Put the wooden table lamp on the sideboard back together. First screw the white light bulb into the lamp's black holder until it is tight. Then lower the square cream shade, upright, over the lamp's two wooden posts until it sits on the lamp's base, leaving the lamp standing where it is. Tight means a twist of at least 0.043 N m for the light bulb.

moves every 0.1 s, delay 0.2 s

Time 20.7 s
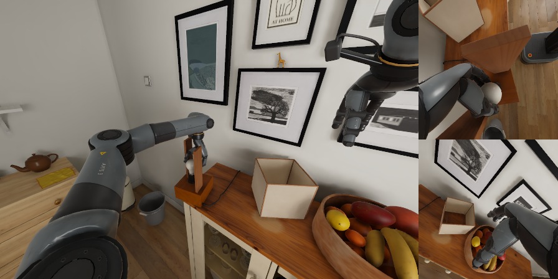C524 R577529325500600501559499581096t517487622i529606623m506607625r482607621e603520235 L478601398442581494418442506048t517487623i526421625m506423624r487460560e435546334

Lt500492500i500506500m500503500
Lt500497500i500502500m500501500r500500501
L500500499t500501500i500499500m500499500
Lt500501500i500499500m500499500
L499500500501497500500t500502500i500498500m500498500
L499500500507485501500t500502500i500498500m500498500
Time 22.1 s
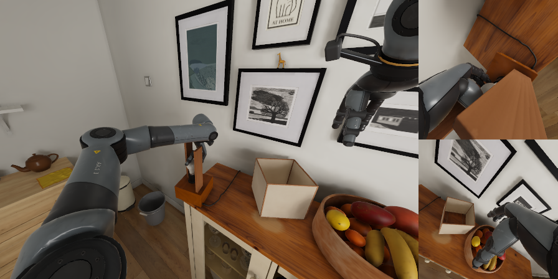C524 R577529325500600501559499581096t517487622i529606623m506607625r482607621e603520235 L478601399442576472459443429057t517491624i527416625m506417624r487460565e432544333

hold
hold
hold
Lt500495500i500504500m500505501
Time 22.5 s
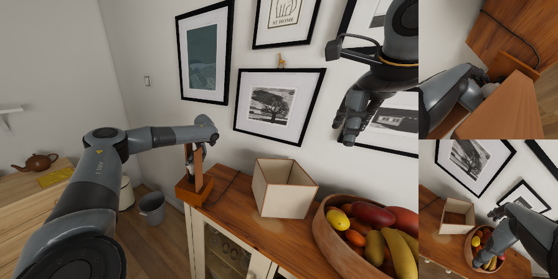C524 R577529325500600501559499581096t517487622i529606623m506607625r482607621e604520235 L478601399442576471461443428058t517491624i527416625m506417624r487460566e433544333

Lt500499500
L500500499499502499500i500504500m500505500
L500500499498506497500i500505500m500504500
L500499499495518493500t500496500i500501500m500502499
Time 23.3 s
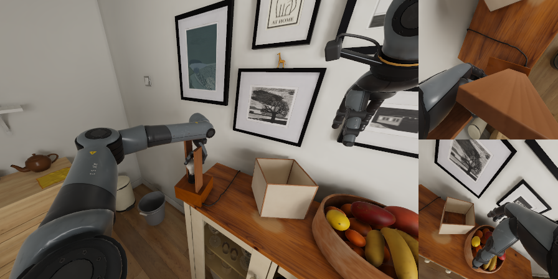C524 R577529325500600501559499581096t517487622i529606623m506607625r482607621e603520235 L478601399442580482434442452050t517488623i526421625m506423624r487460565e430544332

L501500499484533497500m500507499r500500497e519504509
L500500499490520499500t499491499
Lr500500497
hold
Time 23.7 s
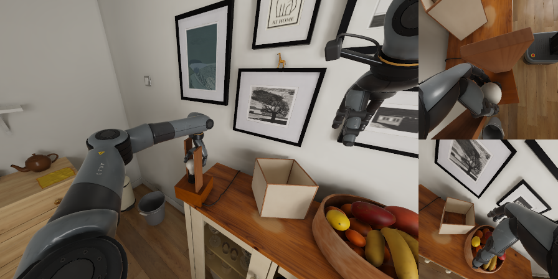C524 R577529325500600501559499581096t517487622i529606623m506607625r482607621e603520235 L478601398442582493418443504048t517487623i526421624m506424624r487460561e434545334

hold
Lt500492500i500505500m500504500r500500499
Lt500497500i500502500m500502500
Lt500501500i500499500m500499500r500500501
L499500500501497500500t500501500i500499500
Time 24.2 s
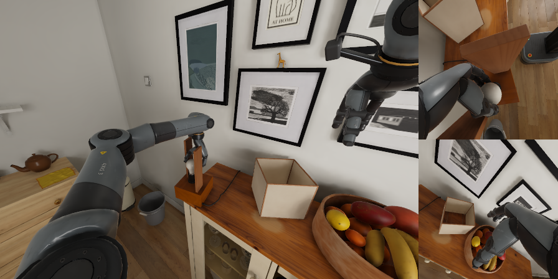C524 R577529325500600501559499581096t517487622i529606623m506607625r482607621e603520235 L478601399442581494418443506049t517487623i526421625m506423624r487460559e435546334

L499500500507484501500t500502500i500498500m500498500
L499500501513471502500t500503500i500498500m500498500
L500500501516465505500t500503500i500497500m500497500
L500500501517462508500t500501500i500498500m500497500r500500501
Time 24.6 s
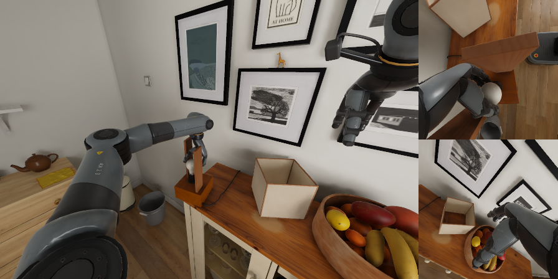C524 R577529325500600501559499581096t517487622i529606623m506607625r482607621e603520235 L478601399443581490420442488053t517489623i527419625m506421625r487460560e433545333

L501501501515462511500m500497500r500500503e502496500
L502501502512465511500r500500505
L502500502507479507500t500499500m500498500r500500505
L501500501502493503500
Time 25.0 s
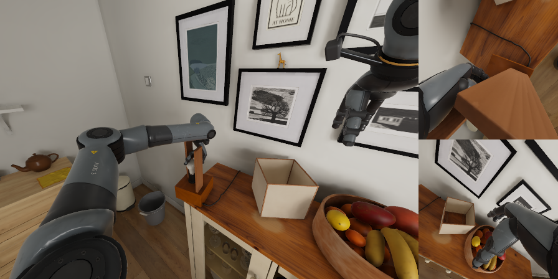C524 R577529325500600501559499581096t517487622i529606623m506607625r482607621e604520235 L478601399442577475450442436057t517491623i527417625m506418624r487460562e431544332

L499500500
hold
hold
hold
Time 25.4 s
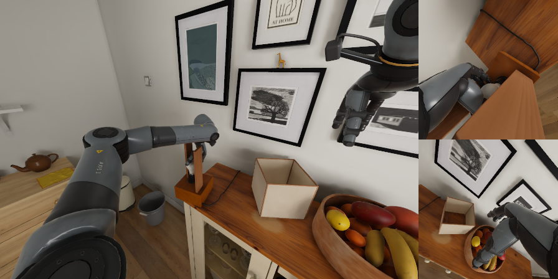C524 R577529325500600501559499581096t517487622i529606623m506607625r482607621e604520235 L478601399442576471462443428058t517491623i527417625m506416624r487460566e433544333

Lt500494500i500505500m500505500r500500501
L500500499500501500500t500499500
L500500499500503499500i500505500m500505500
L500500500498506497500t500499500i500501500m500501500
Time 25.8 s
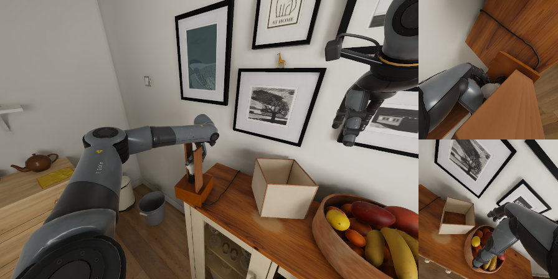C524 R577529325500600501559499581096t517487622i529606623m506607625r482607621e603520235 L478601399442576471461442428054t516490623i527419625m506419625r487460566e433544333

L500500499494518493500t501494500i500501500m500501500r500500499
L499499498490529490500t501490500i500503500m500502500r500500497
L499499498487535490500t501488499i500504499m500503499
L500500499485537491500i500505499m500503499r500500497
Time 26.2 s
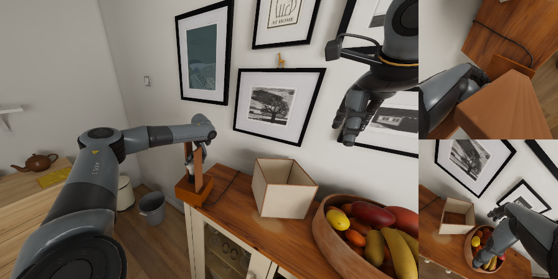C524 R577529325500600501559499581096t517487622i529606623m506607625r482607621e603520235 L478601399442578478444442441051t517489624i526421625m506421625r487460566e431544332

L500500499484536494500t500490499i499508499m500505499r500500497
L501500499485532497500r500500497
L501500499490520499500r500500497e514501506
Lt500490499r500500497
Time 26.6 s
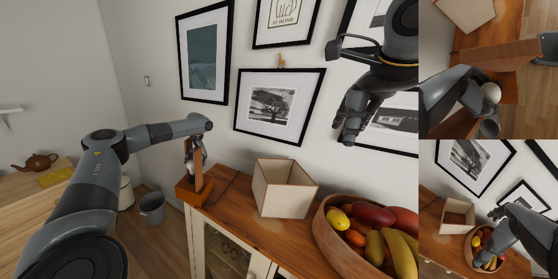C524 R577529325500600501559499581096t517487622i529606623m506607625r482607621e604520235 L478601399443581492419442493048t517486623i527420625m506422624r487460562e432545333

hold
Lr500499498
Lt500492500i500506500m500503500
Lt500497500i500502500m500501500r500500501
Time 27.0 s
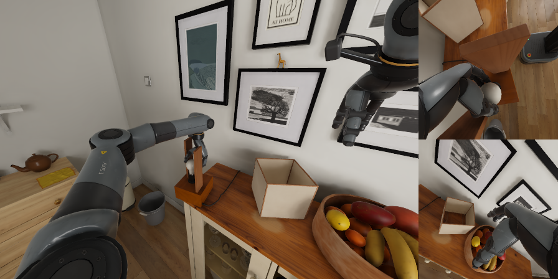C524 R577529325500600501559499581096t517487622i529606623m506607625r482607621e603520235 L478601399442581494419442506048t517487623i526421625m506423624r487460559e435545335

Lt500501500i500499500m500499500
Lt500501500i500499500m500499500
L499500500501497500500t500502500i500498500m500498500
L499500501507484500500t500502500i500498500m500498500
L500500501514471502500t500503500i500497500m500497500
L500500500517464505500t500501500m500496500r500500502
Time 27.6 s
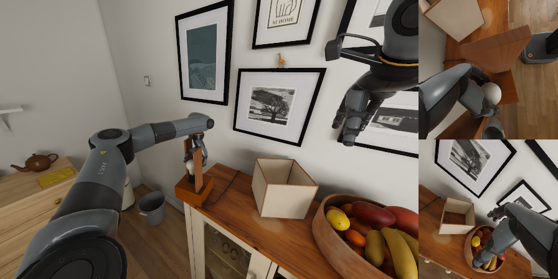C524 R577529325500600501559499581096t517487622i529606623m506607625r482607621e603520235 L478601399442581492418442501053t516489624i527419625m506421624r487459560e435545334

L500500501517462508500r500501504
L501500502515462511500r500500505
L501501502511466511500r500500504
L502501502507479507500r500500503
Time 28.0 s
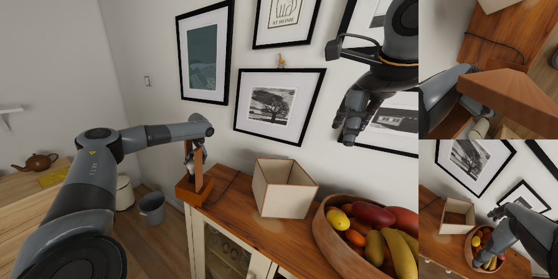C524 R577529325500600501559499581096t517487622i529606623m506607625r482607621e604520236 L478601399442579480439442446057t516491624i527417625m506417624r487460562e430544332

Lr500500502
Lt501499500
L499499499500500500500
Lt501498500
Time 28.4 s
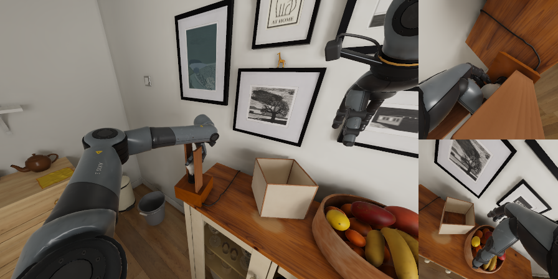C524 R577529325500600501559499581096t517487622i529606623m506607625r482607621e603520235 L478601399442576471461443428058t516492624i527417625m506417624r487460566e432544333

Lt500497500i500502500m500503500
Lt500495500i500504500m500505500
L500500500499501500500t500499500i500504500
L500500499499503499500i500505500m500505500
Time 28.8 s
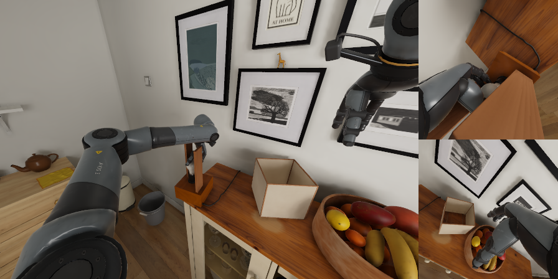C524 R577529325500600501559499581096t517487622i529606623m506607625r482607621e603520235 L478601399442576471461443428056t517490624i527417625m506418624r487460566e432544333

L500500500498506497500t500498500i500501500m500500501e497497498
L500500499495518494500t500494500i500502500m500501500r500500499
L500499498491529490500t500490499i500503499m500502499r500500497
L499499498487535489500t500488499i500504499m500504499
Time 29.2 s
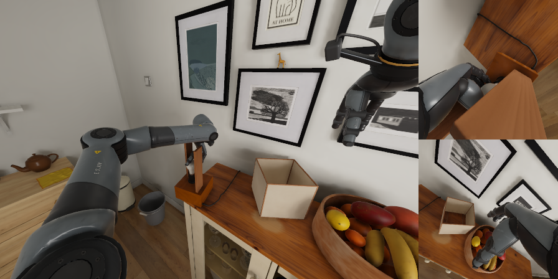C524 R577529325500600501559499581096t517487622i529606623m506607625r482607621e603520235 L478601399442577474453442433052t517490624i526421625m506422625r487460566e432544333

L499500499485536491500t501488499i500506499m500505499r500500497
L501500499484536495500i499508499m500506499r500500497
L501500499484533497500e519503509
L501500499490520499500r500500497
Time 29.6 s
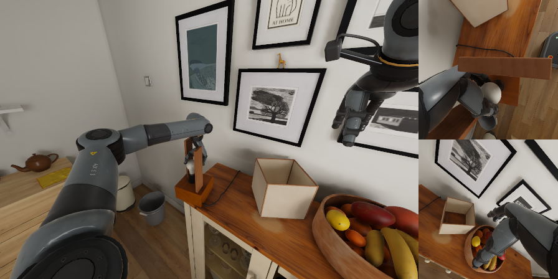C524 R577529325500600501559499581096t517487622i529606623m506607625r482607621e604520235 L478601399443582489421442479048t517486623i527420625m506422624r487460563e430545332

L500499499
L499499499499501500500r500499497
hold
hold
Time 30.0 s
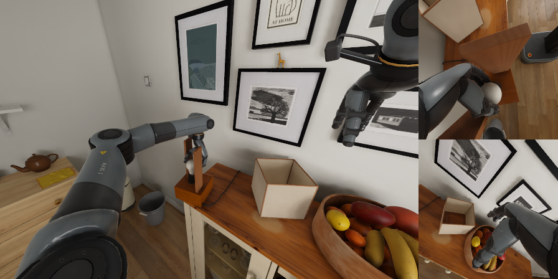C524 R577529325500600501559499581096t517487622i529606623m506607625r482607621e603520235 L478601399442581494418442506048t517487624i526421625m506423624r487460560e435545334

Lt500492500i500505500m500503500
Lt500497500i500502500m500501500
L500500499500499500500t500501500i500499500m500499500r500500501
L500500500502496500500t500501500i500499500m500499500
L499500500507485501500t500502500i500498500m500498500
L499500500513472502500t500502500i500498500m500498500
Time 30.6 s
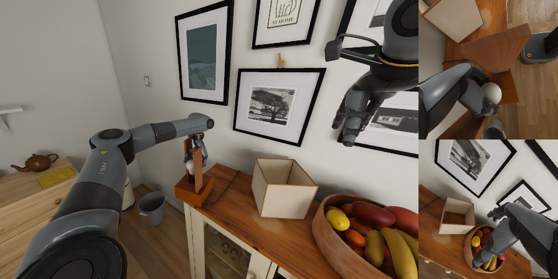C524 R577529325500600501559499581096t517487622i529606623m506607625r482607621e603520235 L478601399442581494418442506050t517488624i527420625m506422624r487459558e435545334

L500500501516464504500t500503500i500497500m500497500
L500500501517462507500t500501500m500496500r500501502
L501500502515462511500r500501505
L501501502512465512500r500501506
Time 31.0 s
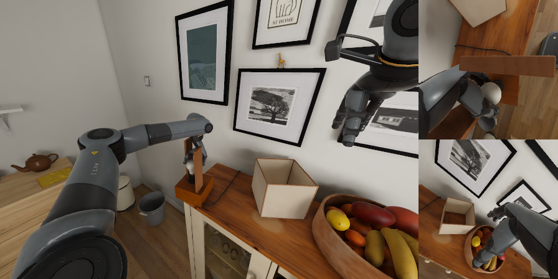C524 R577529325500600501559499581096t517487622i529606623m506607625r482607621e604520235 L478601399443581485426442466055t517490624i527418625m506420624r487459559e430544332

L502501502507479508500r500500505
Lr500500503
Lt500499500
L500499499500500500500
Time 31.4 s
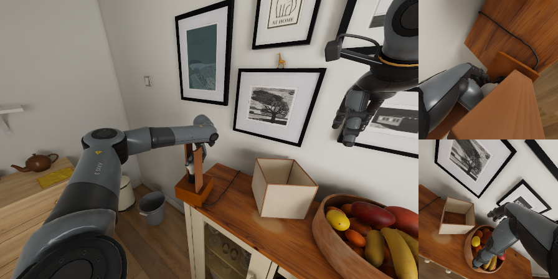C524 R577529325500600501559499581096t517487622i529606623m506607625r482607621e603520235 L478602399442576471461443428058t517491624i527417625m506417624r487460565e432545333

hold
Lt500497500i500502500m500503500r500500501
Lt500495500i500505500m500505500
L500500500500501499500t499500500
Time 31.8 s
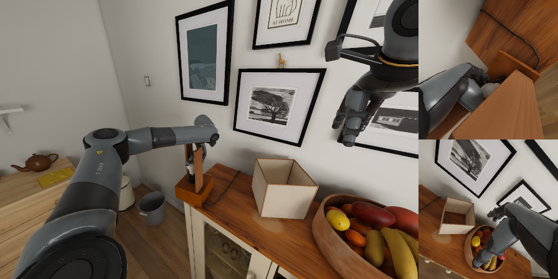C524 R577529325500600501559499581096t517487622i529606623m506607625r482607621e604520235 L478601399442576471461443428057t517491624i527417625m506417624r487460566e433545333

L499500500499503499500t500501500i500505500m500505500e499495498
L499500499498506498500t500498500i500501500m500500501e498496498
L500499499495517494500t501493500i500502500m500501500r500500498
L500499498490529490500t501489499i500503499m500502499r500500497
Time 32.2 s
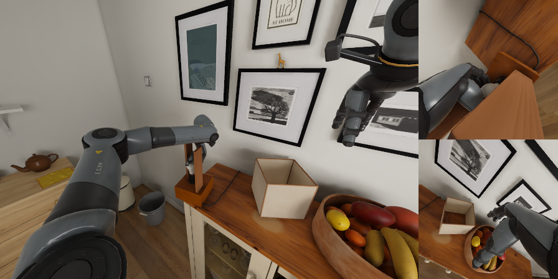C524 R577529325500600501559499581096t517487622i529606623m506607625r482607621e604520235 L478601399442576472459442429053t517491624i526421625m506422624r487460567e433544333

L499499498487535489500t500489499i500504499m500503499
L499500498485537491500t500488499i500506499m500505499r500500497
L500500499484536494500t500490499i499508499m500506499r500500497
L501500499484533497500r500500497
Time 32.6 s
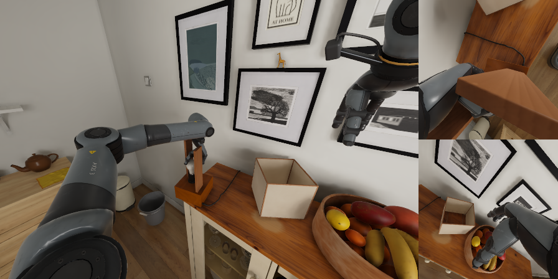C524 R577528325500600501559499581096t517487622i529606623m506607625r482607621e603520235 L478601399443580484430442458049t517487624i526421624m506422624r487460564e430543332

L501500499490520499500r500500497
Lr500500497
hold
L499499500500500500500t500489499r500499498
